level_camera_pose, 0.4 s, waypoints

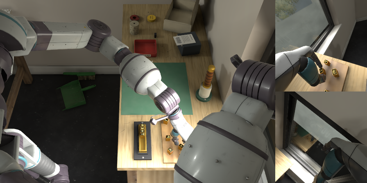R 345 654 402, 0 100 0, 98 0 18, 119, tips 21 -14 152, 30 130 154, 6 130 155. L 204 1203 643, -1 100 -1, -81 0 59, 14, tips 21 -34 153, 23 -82 155, 9 -54 93. Base. Camera 1244, 0 78 62, 100 -1 0
R586664351500600500598500518119t500500500i500500500m500500500 L551801411499600499419500559014t500500500i500500500m500500500 B500500500

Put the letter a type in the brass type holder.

R586663351 L551801411499600499420500559000t500491500i501509499
